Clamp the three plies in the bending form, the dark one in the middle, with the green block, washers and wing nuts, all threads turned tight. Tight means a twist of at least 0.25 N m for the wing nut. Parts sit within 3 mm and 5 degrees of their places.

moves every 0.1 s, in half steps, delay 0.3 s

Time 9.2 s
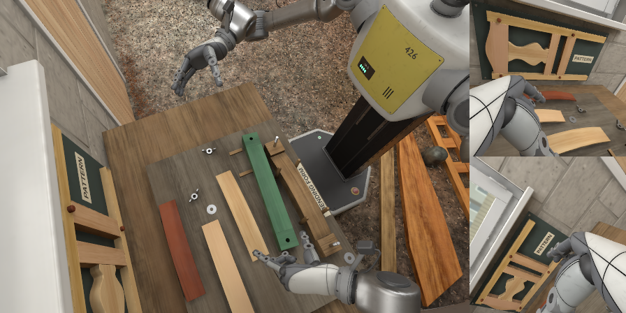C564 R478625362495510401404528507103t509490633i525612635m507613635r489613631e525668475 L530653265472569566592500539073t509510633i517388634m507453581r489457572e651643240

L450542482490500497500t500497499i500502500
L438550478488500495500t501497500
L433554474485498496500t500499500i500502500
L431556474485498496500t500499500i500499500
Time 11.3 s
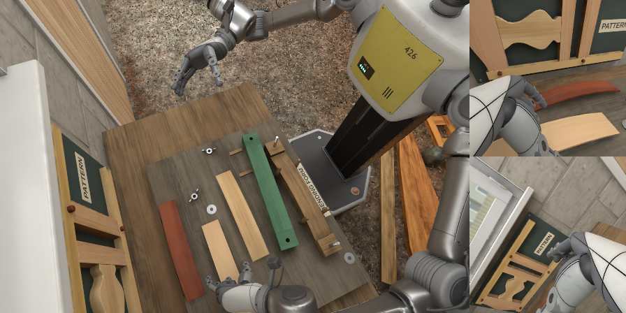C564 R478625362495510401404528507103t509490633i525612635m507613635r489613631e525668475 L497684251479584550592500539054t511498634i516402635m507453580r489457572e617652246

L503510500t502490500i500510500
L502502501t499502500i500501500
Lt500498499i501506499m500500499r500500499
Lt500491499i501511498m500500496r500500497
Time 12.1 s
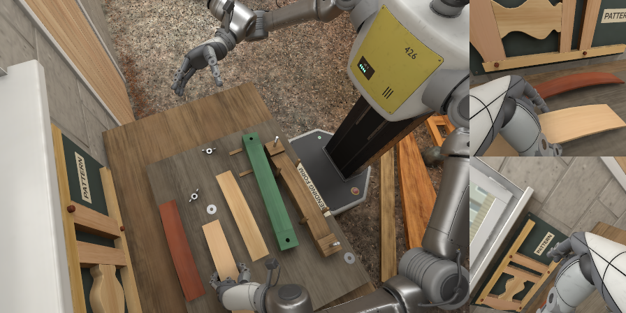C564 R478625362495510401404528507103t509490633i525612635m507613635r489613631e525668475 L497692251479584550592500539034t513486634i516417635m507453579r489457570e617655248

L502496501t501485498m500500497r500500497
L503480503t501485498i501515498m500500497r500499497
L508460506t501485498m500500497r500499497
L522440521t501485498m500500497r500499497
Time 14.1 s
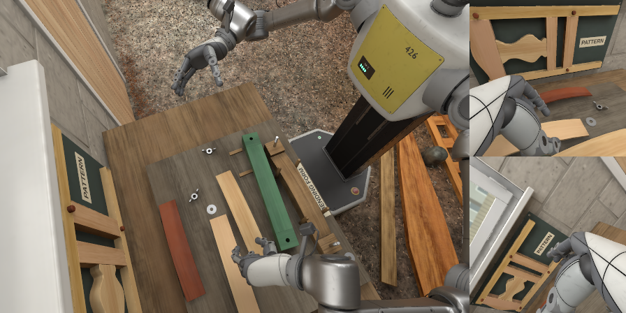C564 R479625362495510401404528507103t509490633i525612635m507613635r489613631e525668475 L511664265479584550592500539025t514478634i516420635m507454580r489456571e630641240

L472552472499504502500t498511500i500489500
L479538478t499508500i500492500
L487522487497502500500
L495508496
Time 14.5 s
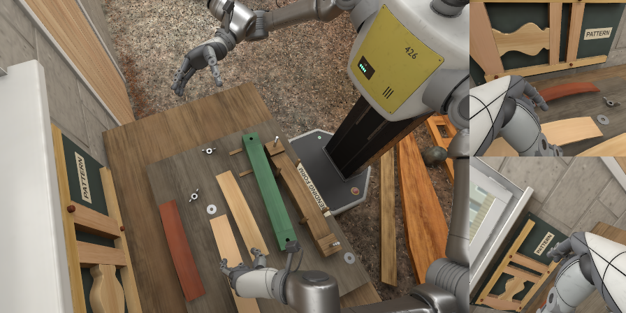C564 R478625362495510401404528507103t509490633i525612635m507613635r489613631e525667475 L505676258481584551593500536045t512491634i516407636m507453581r489456571e624648243

hold
hold
hold
hold
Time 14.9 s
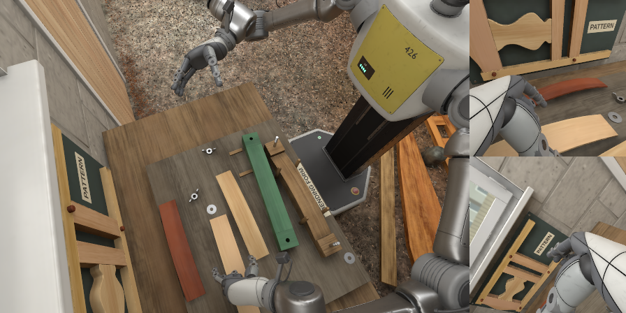C564 R478625362495510401404528507103t509490633i525612635m507613635r489613631e525667475 L502682255482584551594500534057t510499634i516399636m507453581r489456571e620651245

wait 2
L502510501i500502500
L503522500t501497500i500505500
L503534503t501493500i500508500
L503538503t502491500i500510500
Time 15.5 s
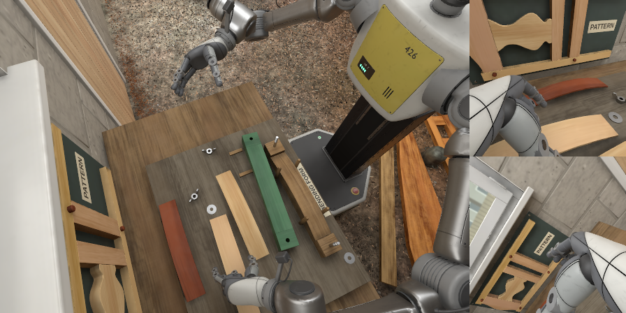C564 R478625362495510401404528507103t509490633i525612635m507613635r489613631e525668475 L502682255481584550594500534057t510499634i516399636m507453581r489456571e620651245

L502532501501500498500t501491500i500511500
L502520501t501491500i500511500e495504503
L502510501t501491500i500511500e497494497
L502502501t501492500i500501500e497492497
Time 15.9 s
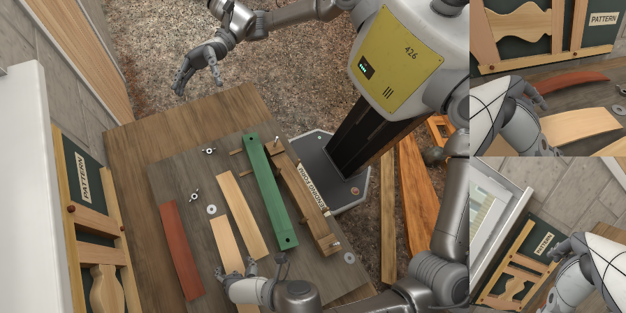C564 R478625362495510401404528507103t509490633i525612635m507613635r489613631e525668475 L502690255482584551594500534044t512492634i516409636m507453581r489456571e621654247

L502500501t499501500i500502500e495502503
L502500501t500496499i501508499m500500498r500500498e496510507
L502500501500498500500t500491499i502516498m500500496r500500497e495510506
Lt500487498i501515497r500500497
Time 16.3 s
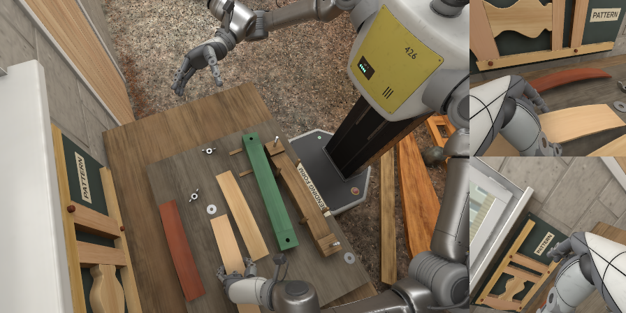C564 R478625362495510401404528507103t509490633i525612635m507613635r489613631e525668475 L502692255482584551594499534034t513485635i516415636m507453581r489456571e621654246

Lt501484498i501515497m500500496r500500497
Lt501484498m500500497r500500497
L502494501t501484498m500500497r500500497
L502480501t501485498m500500497r500500497
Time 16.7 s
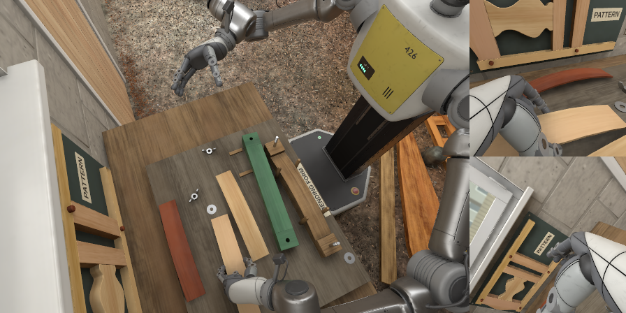C564 R478625362495510401404528507103t509490633i525612635m507613635r489613631e525668475 L502692255482584551594499535034t513486634i516419635m507453577r489456568e621655247

L502458501t501485498m500500497r500499497
L503428503t501485498m500500497r500499497
L503404503t501484498m500500497r500499497
L502392501t501484498m500499497
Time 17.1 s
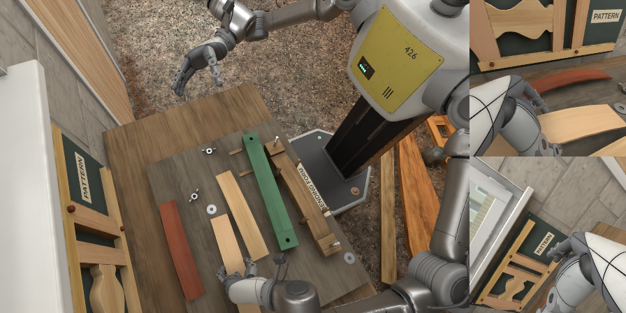C564 R478625362495510401404528507103t509490633i525612635m507613635r489613631e525668475 L502690255482584551594499535034t513486634i516419635m507453573r489456565e621654247

L500388503t501485498r500499498
L503386505t501485499
L512388510t501485499m500499499r499499499
L530400530t501484498
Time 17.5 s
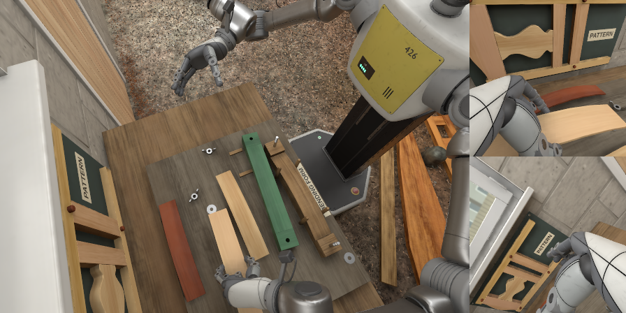C564 R478625362495510401404528507103t509490633i525612635m507613635r489613631e525668475 L502669255481584551594500535034t513486634i516419635m507453569r489455561e621645243

L549420548t501484498
L566450565500498500500t501484498
L578476575t501485498
L582492580503498500500t501485498e556490492
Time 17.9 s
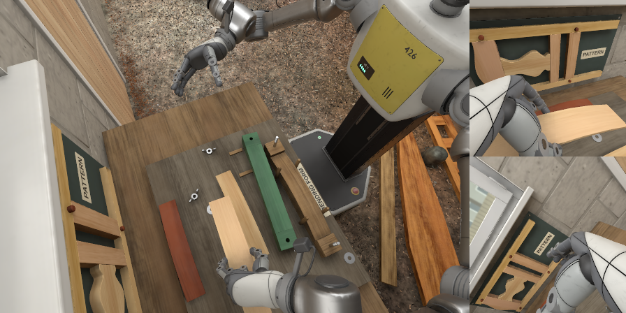C564 R478625362495510401404528507103t509490633i525612635m507613635r489613631e525668475 L506647259481584550594500535034t513486634i516419635m507451568r489454560e621632239

L582498580501498498500t501485498e555490493
L582500580501498498500t501484498
L582500580501498498500t501484498
L582500580501498498500t501484498
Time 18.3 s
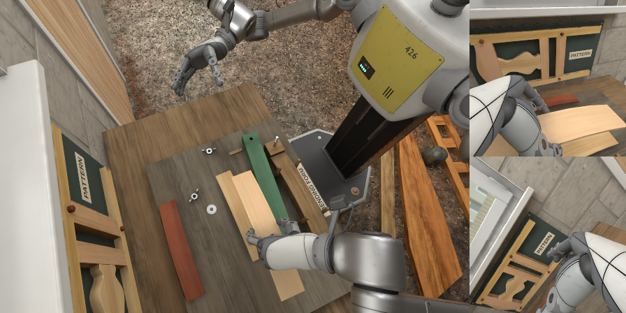C564 R479625362495510401404528507103t509490633i525612635m507613635r489613631e525667475 L522642275480584550593500538034t513486634i516419635m507451568r488454560e634627236

L582504580t501485498
L580514579501498498500t501485498
L574532574t501485498
L558560558501500498500t501484498
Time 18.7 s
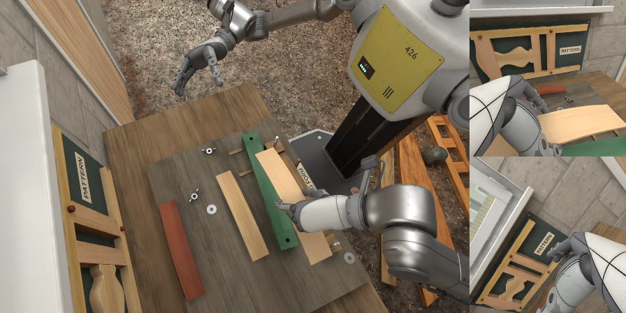C564 R478625362495510401404528507103t509490633i525612635m507613635r489613631e525668475 L539642292478584549592500540034t513486634i516419635m507451568r488454560e646621235

L539584540t501484498
L522596521501500498500t501484498
L509594508t501484498
L503572503t501484498
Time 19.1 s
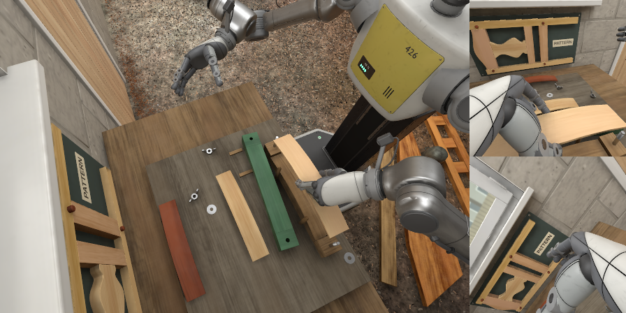C564 R478625363495510401404528507103t509490633i525612635m507613635r489613631e525668475 L553652306478584549591500541034t513486634i516419635m507451568r488454560e653619235

L503546503t501484498
L503520503t501484498
L502504501t501484498
Lt501484498
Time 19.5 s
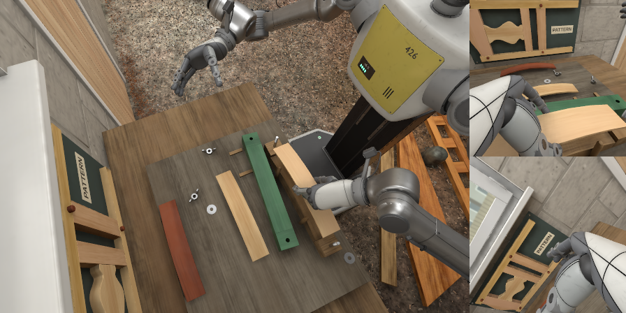C564 R478625362495510401404528507103t509490633i525612635m507613635r489613631e525668475 L555670308479584550591499541034t513486634i516419635m507451568r488454560e656631237

Lt501485498
Lt501485498
Lt501484498
L502506501497500500500t501484498
L500522503494502498500t501484498
L500534503494502498500t501485498
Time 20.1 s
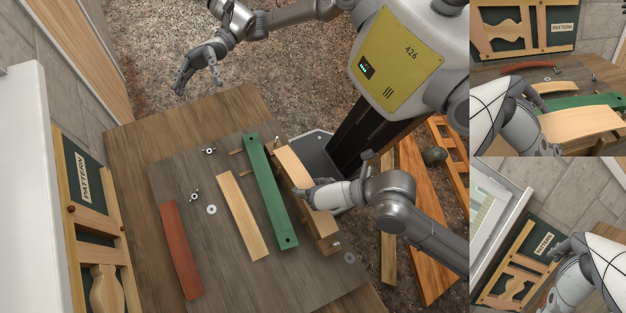C564 R478625362495510401404528507103t509490633i525612635m507613635r489613631e525668475 L555672308479584550591499541034t513486634i516419635m507451568r488454560e656632237

L502536501t501485498
L502528501t501484498
L501514506t501484498
L501506506t501484498
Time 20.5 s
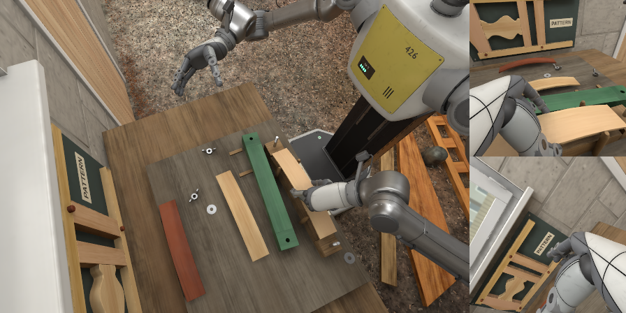C564 R478625362495510401404528507103t509490633i525612635m507613635r489613631e525668475 L554678308480586547591499540034t513486634i516419635m507451568r488454560e655635238

L500506503502500501500t501485498
L503512500504500501500t501485499
L504518498504500501500t501484498
L504516498t501484498
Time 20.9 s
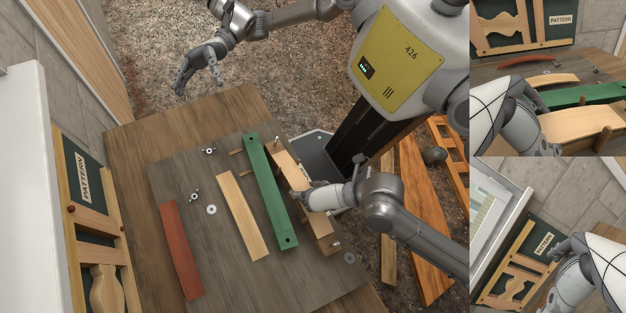C564 R478625362495510401404528507103t509490633i525612635m507613635r489613631e525668475 L554681308480586547591499540034t513486634i516419635m507451568r488454560e655639239

Lt501484498
L502500501t501484498
Lt500485498
Lt500485498
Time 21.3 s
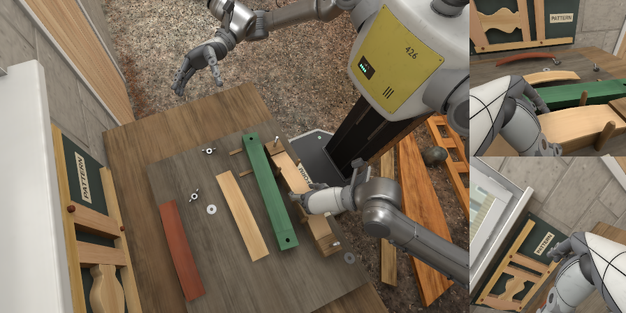C564 R478625362495510401404528507103t509490633i525612635m507613635r489613631e525668475 L555685308479585549592499540034t513486634i516419635m507451568r488454560e657640239

Lt500492499i501508499
L502498501t500499500i500500501
Lt500501500i500499500
hold
L502490501t500501500i500500499
L500474500t500501500i500499500
L484466494t499505500i500495500m500500501r500500501
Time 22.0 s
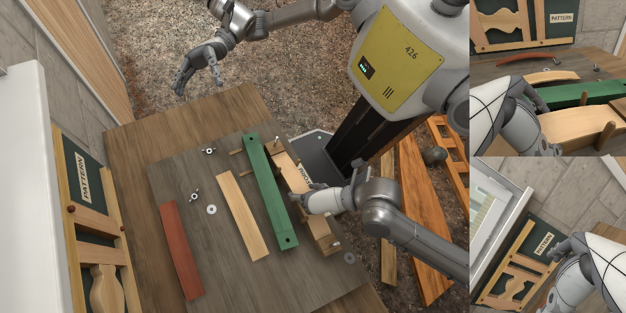C564 R478625362495510401404528507103t509490633i525612635m507613635r489613631e525668475 L555685308479585549591499540036t512487634i516417636m507451568r488454560e657640239

L456466484t499507500i500489500m500501506r500502505
L429474473t499509500i500488500m500502508r501503507
L413488465497500500500t499509500i500488500m500502508r501503507
L405496461t499507500i500491500m500500506r501501506
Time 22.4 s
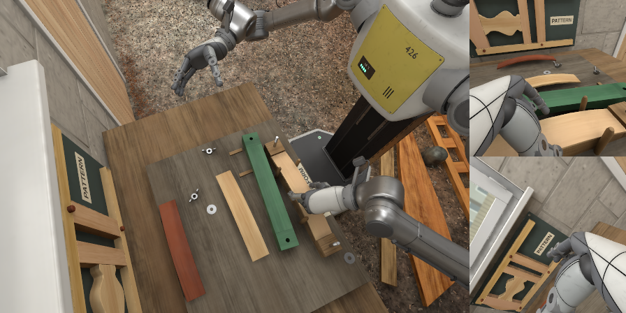C564 R479625362495510401404528507103t509490633i525612635m507613635r489613631e525668475 L553680307479585549591499540039t512489634i516415635m507451568r488454560e656638239

L405498461497500500500t500503500i500495500m500500504r500500504
L407498462497500500500
L407498462496500502500t500499500m500500502
L405498461496500502500r500500501
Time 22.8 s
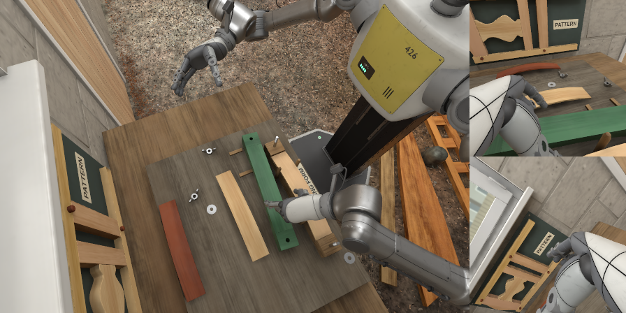C564 R478625362495510401404528507103t509490633i525612635m507613635r489613631e525668475 L535677300480585548592499540057t510500634i516400635m507454577r489457569e642640238

L405498461e423518522
L404498463497498500500
L405500461494498501500
L405502461
